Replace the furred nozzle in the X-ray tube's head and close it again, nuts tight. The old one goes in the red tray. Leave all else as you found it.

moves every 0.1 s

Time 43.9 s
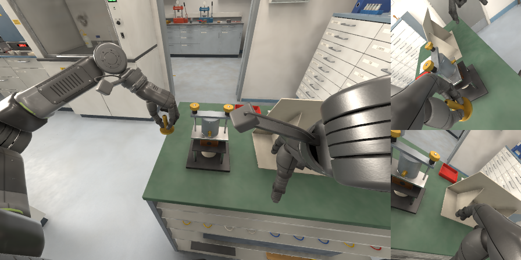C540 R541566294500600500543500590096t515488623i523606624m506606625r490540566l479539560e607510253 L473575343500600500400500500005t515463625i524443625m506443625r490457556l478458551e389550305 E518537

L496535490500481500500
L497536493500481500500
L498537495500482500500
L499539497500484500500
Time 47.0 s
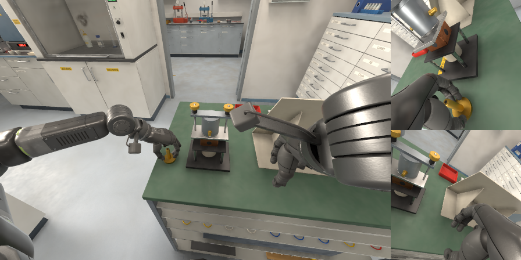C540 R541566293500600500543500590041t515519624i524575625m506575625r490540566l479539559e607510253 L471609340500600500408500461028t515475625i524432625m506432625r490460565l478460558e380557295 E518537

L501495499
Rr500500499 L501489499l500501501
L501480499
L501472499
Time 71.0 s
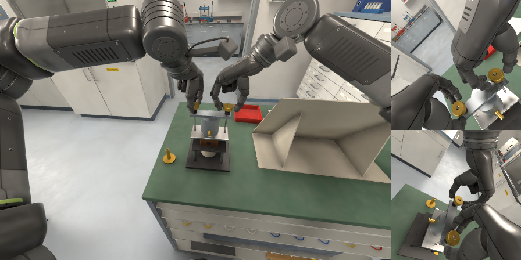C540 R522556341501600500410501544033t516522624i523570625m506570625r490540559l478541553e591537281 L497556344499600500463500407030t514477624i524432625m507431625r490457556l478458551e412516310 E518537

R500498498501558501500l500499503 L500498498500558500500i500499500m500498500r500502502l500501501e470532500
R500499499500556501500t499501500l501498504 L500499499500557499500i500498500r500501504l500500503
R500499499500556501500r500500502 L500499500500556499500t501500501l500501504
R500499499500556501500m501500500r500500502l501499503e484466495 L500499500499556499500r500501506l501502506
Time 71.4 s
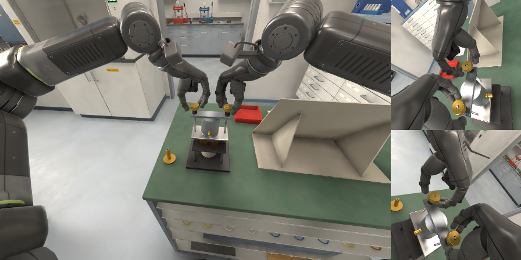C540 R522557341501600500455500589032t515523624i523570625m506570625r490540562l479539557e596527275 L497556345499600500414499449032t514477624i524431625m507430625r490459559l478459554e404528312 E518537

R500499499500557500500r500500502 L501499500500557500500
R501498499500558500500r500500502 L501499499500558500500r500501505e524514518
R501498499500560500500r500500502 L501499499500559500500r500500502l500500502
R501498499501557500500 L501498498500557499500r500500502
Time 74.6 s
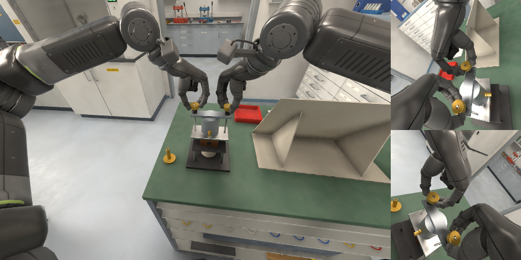C540 R522556341501600500450501587021t516528624i523563625m506564625r490540558l479540553e595526275 L497556345499600500417499444021t515470624i524434625m507435625r490460558l479460553e404528311 E518537

R501498500501443501500t499515496 L501498499501443500500t502484495e512470494
R502499500500442500500t499516495l500501499 L501499499500442500500
R501499500500440500500r499501499l500501499 L501499500500439500500r500499499l500499499e536464500
R501499500500438500500 L501499500500437500500
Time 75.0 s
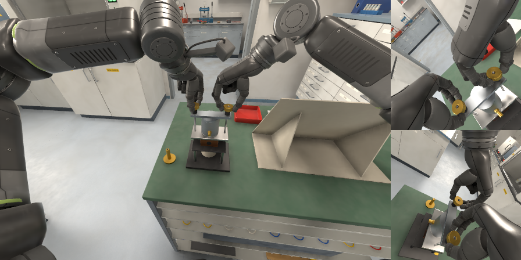C540 R522556341501600500407501536021t517528624i524563625m506564625r490541557l478541552e592537281 L497556345500600499470499405021t515471624i524434625m507435625r490459557l478459552e412516310 E518537

R501499501500438500500t498516495r500501499l500501499 L501498500501437500500
R500499500500449500500 L501498500501449500500t502483495r499498499e545477502
R499499500500470500500 L500498500500471501500
Rt497516495r499502499
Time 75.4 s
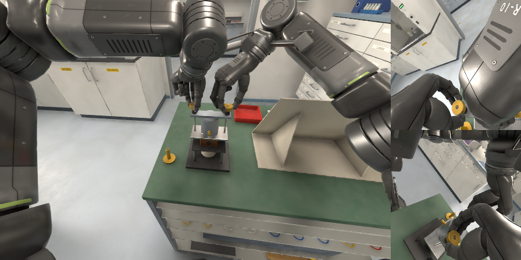C540 R522556341499600500404499471021t517528624i524564625m506564625r490542556l478542551e575538288 L497556345500600501535501406021t514471624i524435625m507435625r490457556l478458551e427507311 E518537

L500499500
hold
R499499500500501499500t497512497i499494498m500494498 L500499500500500500500t503487496i499505499m499505498
R499499500500502499500t499504499i500498499m500498499 L500499500500502500500t501495499i500502500m500502500
R500499500500505499500t500499500i500501500m500501500r500499500 L500498500500504500500t500501500i500499500m500499500
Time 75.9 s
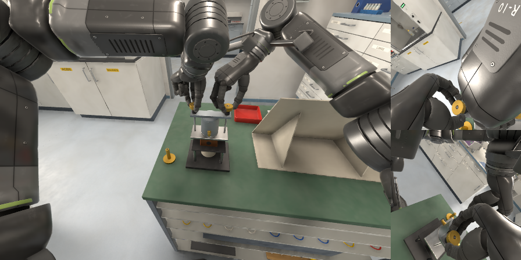C540 R522556341499600500404499472021t517528624i524564625m506564625r490543556l478542551e574538289 L497556345499600501535501406022t514472624i524435625m506435625r490457556l478458551e428507311 E518537

R500499500500510499500t500499500i500501500m500501500 L500498500499510499500t500501500
R500499499500518499500t499499500i500502500m500502500 L500499500499517500500t500501500i500498500m500498500
R500499499500533499500t499498500i500502500m500503500 L500499499499533500500t500501500i500497500m500497500
R500499498500548499500t499496500i500504500m500504500e543499482 L500499498499547500500t500501500i500497500m500496500e459522498
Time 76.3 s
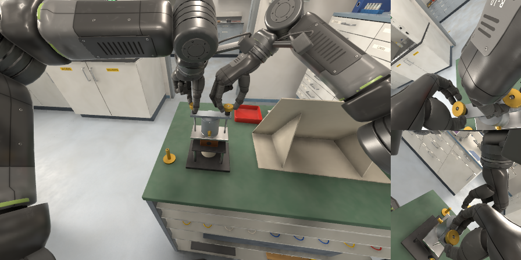C540 R522556341500600500400500495026t517526624i524567625m506567625r490542556l478542551e582539286 L497556345499600500512500401028t514475625i524433625m506433625r490457556l478458551e422510310 E518537

R500498497500556500500i500503500 L499499498500556500500t500501499i500499500
R500498497501558501500t500499500m500502500r500499502l500499501 L499499498500558500500m500499500
R500499498501557501500t499500500r500499504l501497503e523477480 L500499498500558499500r500501501l500501501e468532499
R500499499500557501500l500499504 L500499499500557499500t500501500i500499500m500499500r500501502l500500503
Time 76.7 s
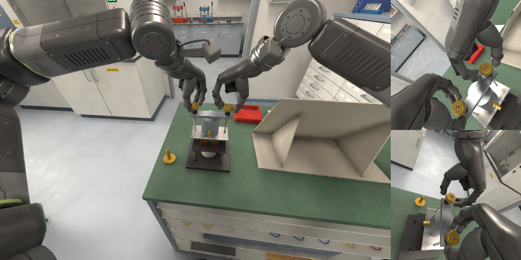C540 R522556341501600500424501565032t517523624i524570625m506570625r490541558l478541552e595534278 L497556344499600500441499419030t514476624i524432625m506431625r490457556l478458551e407521310 E518537

R500498499500556501500m501500500r500499506l500499503 L500498499500557499500r500502506l501502505
R500499499500556501500t499500500l500501504 L500499500499557499500r500501504l501501503
R500499499500557500500r500499504l501499504e475465499 L501499500499557499500i500499500r500501507l501502505
R500499499500558500500r500500502l501499504 L501499499500558500500
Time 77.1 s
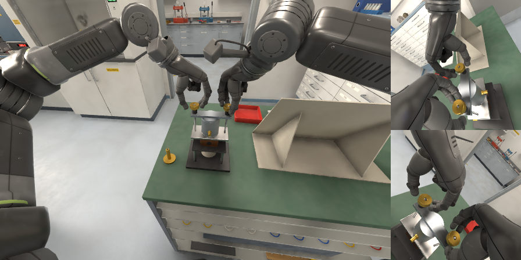C540 R522556341500600500487501599032t516523624i524570625m507570625r490540564l478540557e592522275 L497556345499600499402499480032t514477624i524430625m507430625r490459562l478460556e406531314 E518537

R500498498500559500500r500500502 L501499498501559500500r500501503e532510520
R500498498501558500500 L501499498500558500500r500500502l500500501
R501498498501542500500r500500501 L501499499500542499500r500500501l500500501
R501498498500520500500 L501499499500520499500
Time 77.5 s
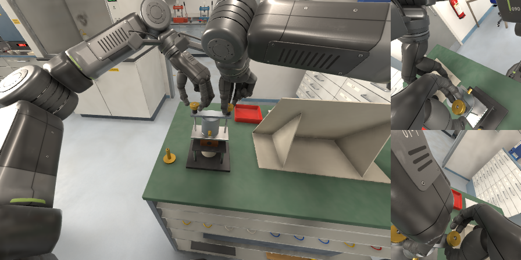C540 R522556341500600501555499583032t515523624i524570625m507570625r490540566l479539559e576513278 L497556344500600500413500550033t514477624i524430625m507429625r490460566l478461559e419534320 E518537

hold
R500499498500501500500
R500499498
hold
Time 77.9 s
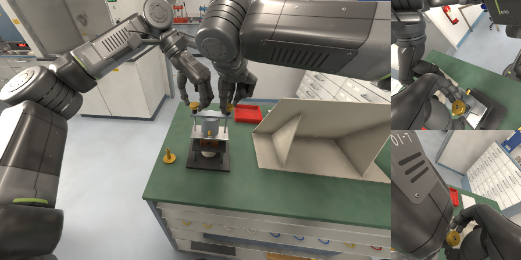C540 R522556341500600501560499580032t515523624i524570625m507570625r490540566l479539560e575513278 L497556344500600500416500554033t514477624i524430625m507429625r490460566l478461560e419535321 E518537

Rt500505500i499495500m500495500 L501499499t501497500i500503500m500504500
Lt501496500
Rt500505500i500495500m500495500 Li500504500m500504500
Rt500499500i500495500m500495500 Lt500497500i500504500m500505500
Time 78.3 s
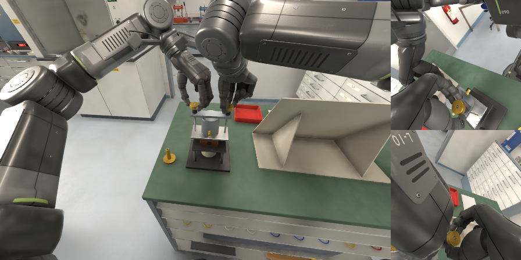C540 R522556341500600500559500580025t515526625i523565625m507566625r490540566l479539560e575513278 L497556344500600500415500553027t515474624i524432625m507432625r490460566l478461560e419535321 E518537

Ri500495500m500499500 Lt500497500m500499500
Rt500507498i499497499m500497498 Lt500500501i500499500
Rt501517496i499495498m499494497r500501498l500501498 Lt500495499i499502500m500504499r500500499l501500499
Rt501521494i499493497m499492496r500500497l501500497 Lt501487496i499506498m499508497r500500497l501500497
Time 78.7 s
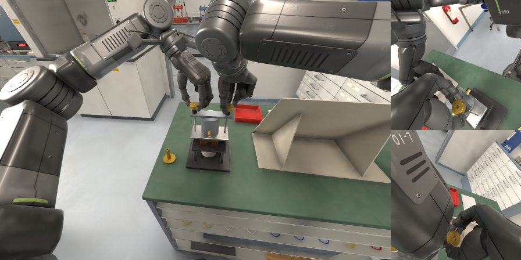C540 R522556341500600500559500580021t515528624i524563625m506565625r490541565l478539558e575513278 L497556344500600500415500553024t515472624i524433625m507433625r490460565l479461559e419535321 E518537

R501499498500491500500t502517496i499493498m499493498r500500497l501500497e507499497 L501499499500492500500t501491497i499505498m500506498
R501499499500470500500m500492498r500500497l501501497 L501499499500470501500t501491497i499505498m500506498r500500497l501500497
R501499499500451500500m500492497r500500497l501500498 L500498499501451501500t501489497i499506499m500506498r500500497l501499497e464490481
R501499499500441500500t501518495i499492498m500491497r500500497l500500498 L501498498501441500500t501486497i499508499m499507498
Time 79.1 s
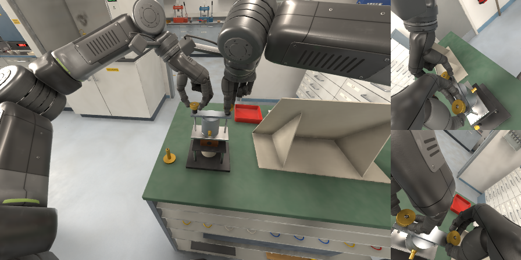C540 R522556341500600500529500596020t516528624i524563625m506564625r490540561l479540555e583515276 L497556344499600500403499523022t515471623i524434625m506434625r490460562l479461556e412533318 E518537

R501499499500441500500t501521493i498490497m500490496r500500497l500500498 L501498499501440499500t501484495i499509498m499509497r500500497l500500498
R501499499500441500500t500521493l500500498e531532497 L501498499500441499500t502482495l500500498e481475479
R501499500500442501500t500522492i498489496r500501497l500501498 L501498499500442499500t503480494i498509497m500509497r500499497l500500498
R501499500500443501500l500501498 L501498499500443500500t502484495i498507498m500507498l500499498
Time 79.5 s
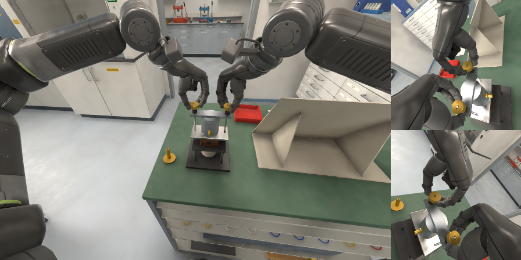C540 R522556341500600499446501584020t516528624i523563625m506564625r490541558l479540552e595527275 L497556344499600500420499440020t515471624i524435625m506436625r490459558l479460553e404525310 E518537

R501499500500443500500 L501498500501442500500t502485496m500506498r500499498e516468494
R501499500501441500500i499490497r500501499l500501499 L501498500501441500500t503483495i499508498m500507497r500499498l500499499
R501499500500438500500 L501498500501438500500t503480493i499509497m500508496l500499499e540462499
R500499500500437500500 L501499500500437500500r500499499e551462499
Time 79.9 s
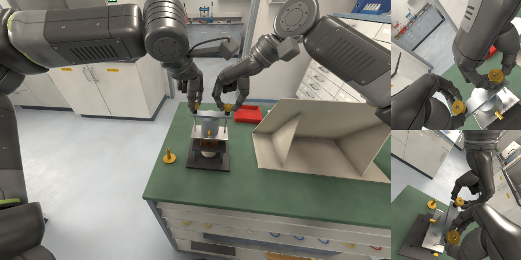C540 R522556341500600500405500531020t517529624i524563625m506563625r490542556l478541551e591538282 L497556345500600500476500403020t515471624i524436625m506436625r490458556l478459551e413512309 E518537

R500499500500438500500t498522493r499502499 L500498500500438500500m500508497r499498499e555463496
R500499499500455500500 L500498500500456500500
R499499499500477500500 L500498500501478501500
R499499499
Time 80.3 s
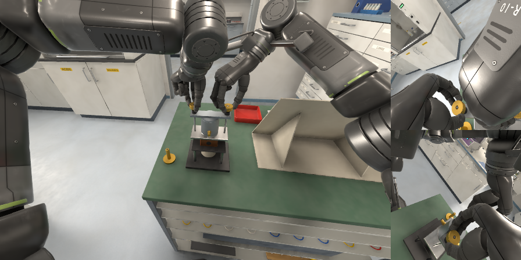C540 R522556341499600500404499471020t517529624i524563625m506564625r490543556l478542551e575538288 L497556345500600501535501406020t514471624i524436625m506436624r490457556l478459551e428503308 E518537

hold
L500498500499499500500
hold
hold
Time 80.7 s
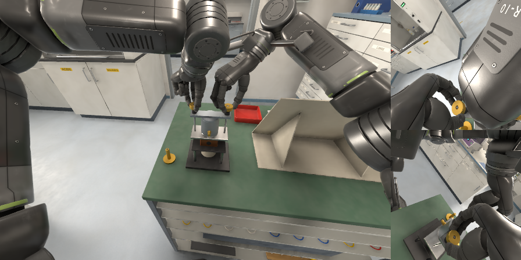C540 R522556341499600500404499471020t517529624i524563625m506564625r490543556l478542551e574537289 L497556345499600501536501407020t514471624i524436625m506436625r490457556l478459551e429502308 E518537

R499499499500502499500t498513496i499493498m500494498 L500498500500502500500t503488497i499505499m500505498
R499499499500505498500t500502500i500499500m500499500 L500498500500505500500t500498500i500501500m500501500
R499499499500510499500t500499500i500501500m500501500 L500498500499510500500t500501500i500499500m500499500
R500499499500518499500t500499500i500502500m500502500 L500499499499517500500t500501500i500498500m500498500
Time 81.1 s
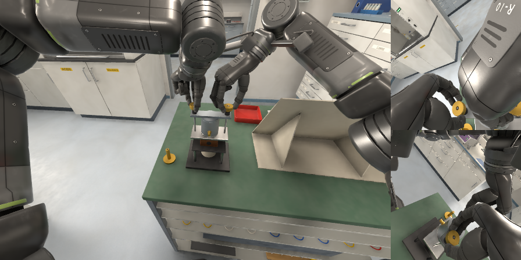C540 R522556341499600500403499477023t518527625i525564626m506564626r490543556l478542551e576538288 L497556345499600501530501405023t514474624i524436625m506436625r490457556l478459551e427503308 E518537

R500499499500533499500t500499500i500502500m500502500 L500500499499533500500t500500499i500497500m500497500e469514500
R500499498500547499500t500499500i500502500m500503500 L500499498499548500500t500501499i500497500m500497500
R500499497500556500500t499496500i499505500m500505500r500498502l500499502 L499499498500556500500m500497500
R500499497500559500500r500499504l501497503 L499499498500559499500e457535500
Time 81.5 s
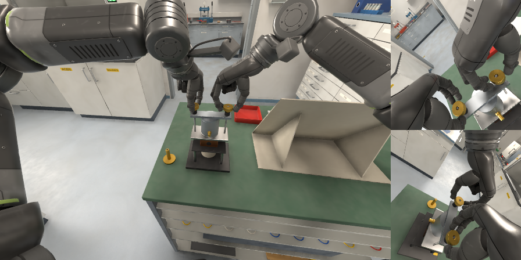C540 R522556341501600500408501540030t517524625i524569626m506569625r490542557l478541552e590538282 L497556345499600500467500406029t514476623i524433625m506432625r490457556l478459551e413511308 E518537

R500498498500558501500t498498500i499503500r500498507l501498505 L499499498500558499500
R500498499500557501500 L500498499500558499500t500501500i500499500m500499500r500501502l500501502
R500499499500556501500t499501500r500500504 L500499500500557500500i500498500r500502506l501502505e490539513
R500499499500556500500r500500502l500500502e486466495 L501499500500556500500t501501501r500501504l500501504
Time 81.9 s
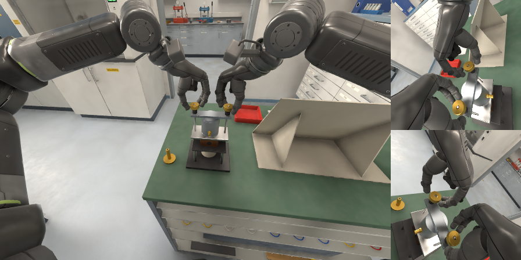C540 R522556341500600500452501588033t515523625i524571626m506571625r490541563l479539556e596529276 L497556345499600500416499446030t514476623i524432625m506431625r490458558l478460553e404524310 E518537

R500499499500557500500r500500502 L500500500499557500500m501499501r501503504
R500498499501558500500r500500502l500500502e465466503 L501498499500558499500i500499501r501502504l500500502
R500498499501559500500r500500502 L501499498500559499500
R501498499501558500500l501500502 L501499498500558500500r500500502
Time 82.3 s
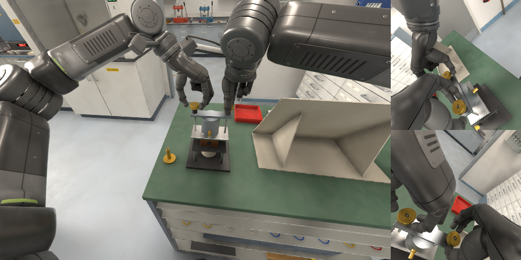C540 R522556341500600500535500594032t515523625i524571626m506571625r490541566l478539559e584516276 L497556344500600500404500529032t515477624i524430626m507430626r491461564l478460557e411533317 E518537

R501498498500542500500r500499501 L501499498500542500500r499499502l501501503
R501499498500521500500
L501499498501505500500l500500502
R500499497 Ll500500501
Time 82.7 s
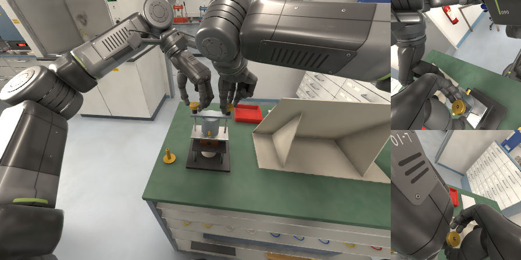C540 R522556341500600501560499580032t515523625i524571626m506571625r490540566l479539560e575514278 L497556344500600500415500553032t515477624i524430626m507430626r490460566l479461559e419535321 E518537

hold
Rt500505500i500494500m500495500 Lt500496500i500506500m500506500
Rt500506500 L501499500t500495500
Ri500493500m500495500 Lt500495500i500507499m500506499
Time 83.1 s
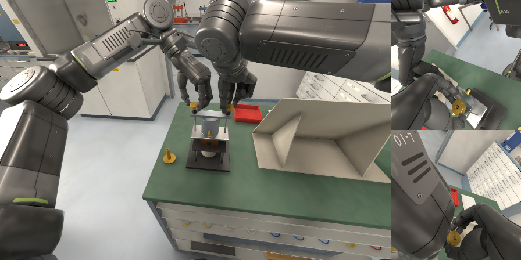C540 R522556341500600500560499580025t515526625i524566626m506567626r490540566l479539560e575514279 L497556344500600500416500554026t515474624i524434626m507433626r490460566l478461560e419535321 E518537

Rt499500500i500493500m500494500 Lt500496500i499502499m500501499
Ri500493500m500499500 Lt500499500i499503499m500502499
Rt500507498i499497498m500497498r500500499l500500499 Lt501493498i499506499m499505498r500500499l500500499
Rt501515496i499495497m500495497r500500497l500500497 Lt501487496i499509498m499508497r500500497l501500497
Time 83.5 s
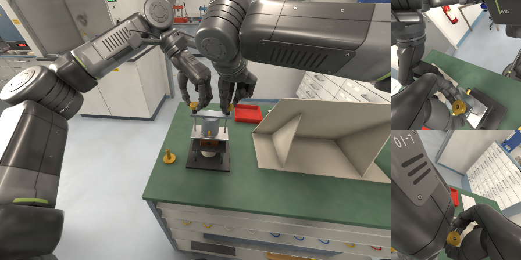C540 R522556341500600500560500580023t515526625i524563626m506565626r490540566l479539560e575514279 L497556344500600500416500554023t515472624i524435626m506435625r490460566l478461559e419535321 E518537

Rt502521494i498493497m500492497 Lt501484495i498511497m499510497
R501499498500491500500t501519494i499491497r500500497l501500497 L500499499500491500500m500509497r500500497l501499497e492496496
R501499499500470500500t501518495r500500497l501501497 L500499499500470500500r500500497l501499497
R501498499500451501500t501517495r500500497e542515491 L500498499500451500500t501484496
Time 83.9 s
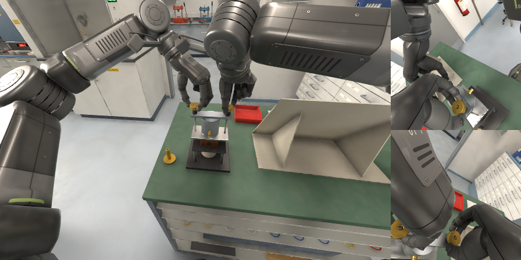C540 R522556341501600500539500592021t516528624i524563625m506565625r490540562l479540555e578515278 L498556344499600500405499533020t515471624i524435626m506436625r490460561l479460555e416534320 E518537

R501498498500441501500r500500497l500501498 L500498499500441500500r500500497l500500498
R501499498500440500500 L501498499501439500500e471480477
R500499499500440500500r500501497l500500498 L501499499501440500500t502484495r500499497l500500498e481472478
R500498499500442501500 L501499499501442499500
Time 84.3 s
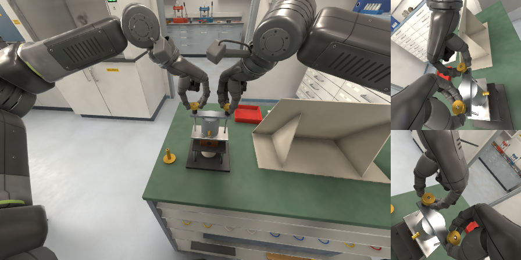C540 R522556341501600499471501596021t516529624i524563625m506565625r490540559l479540553e594525275 L498556345499600500407499464020t515471624i524436626m506436625r490460559l479460553e404527311 E518537

R501498499500443501500r500501498l500501498 L500499499500443499500
R501499499500443501500 L501499499500443500500r500499498l500499499e516467493
R501499500501441500500r500501499 L501499499500442500500
R500499499501439500500 L501498499501439500500e540462498
